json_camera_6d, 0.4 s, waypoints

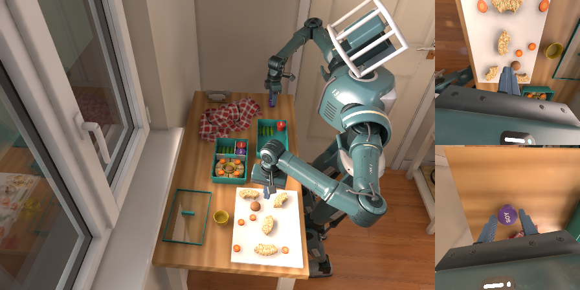R 277 -229 1747, 3 72 70, 14 69 -71, 47. L 169 169 1179, 2 71 70, -96 -19 22, 0. Base. Camera 1099, -3 -72 -70
{"right": {"position": [0.277, -0.229, 1.747], "rotation": [0.990, -0.114, 0.079, 0.136, 0.688, -0.713], "gripper": 0.047}, "left": {"position": [0.169, 0.169, 1.179], "rotation": [-0.289, 0.675, -0.679, -0.957, -0.189, 0.220], "gripper": 0.000}, "base": [0.000, 0.000, 0.000]}

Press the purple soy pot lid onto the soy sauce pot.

{"right": {"position": [0.277, -0.237, 1.739], "rotation": [0.991, -0.108, 0.073, 0.128, 0.689, -0.714], "gripper": 0.047}, "left": {"position": [0.169, 0.169, 1.179], "rotation": [-0.291, 0.675, -0.679, -0.957, -0.191, 0.220], "gripper": 0.000}, "base": [0.000, 0.000, 0.000]}
